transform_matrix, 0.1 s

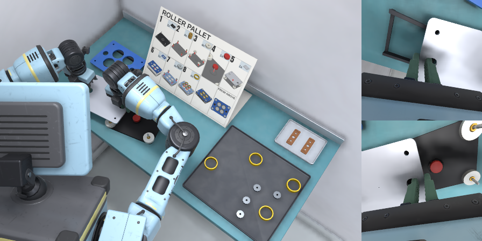R 572 -83 67, 0 0 -100, -31 -95 0, 13. L 630 95 67, 0 0 -100, -30 -95 0, 13. Base. Camera -94 -442 1231, 48 11 -87, 19 -98 -2
right matrix: 0.952 -0.306 0.004 0.572 -0.306 -0.952 0.000 -0.083 0.004 -0.001 -1.000 0.067; gripper: 0.013
left matrix: 0.952 -0.305 -0.004 0.630 -0.305 -0.952 0.000 0.095 -0.004 0.001 -1.000 0.067; gripper: 0.013
base: 0.000 0.000 0.000

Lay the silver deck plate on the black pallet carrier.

right matrix: 0.966 -0.260 -0.003 0.564 -0.260 -0.966 -0.003 -0.118 -0.002 0.004 -1.000 0.067; gripper: 0.000
left matrix: 0.966 -0.259 0.000 0.612 -0.259 -0.966 -0.008 0.062 0.002 0.008 -1.000 0.068; gripper: 0.000
